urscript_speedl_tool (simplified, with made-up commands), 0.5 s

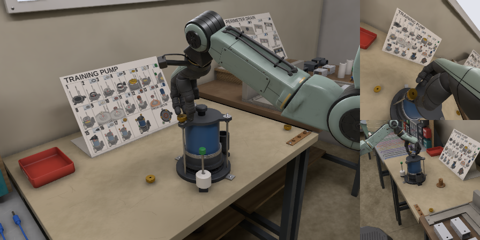R -5 313 762, 0 100 0, -28 0 96, 35, tips 12 30 148, 31 84 150, 8 84 149, -13 49 80. Base. Camera 516, -2 40 91, 100 6 0

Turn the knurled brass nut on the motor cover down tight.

speedl(in_tool([0.048, 0.010, -0.001, 0.00, 0.00, 0.00]), a=5)
rq_move(186)
set_thumb([0.014, -0.002, -0.001])
set_index([0.000, 0.000, 0.000])
set_middle([0.000, 0.000, 0.000])
set_ring([0.000, 0.000, 0.000])
set_base([0.000, 0.000, 0.002])
